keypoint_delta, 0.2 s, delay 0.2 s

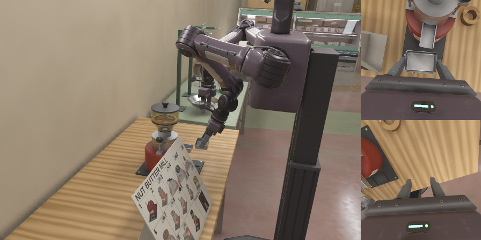R 150 558 1564, 0 100 0, 50 0 87, 48. L 121 609 1284, -43 90 8, 19 0 98, 79. Base. Camera 780, 1 37 93, 100 -3 0

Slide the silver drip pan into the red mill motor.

R499500499 L492601510507499502496500517 B500500500
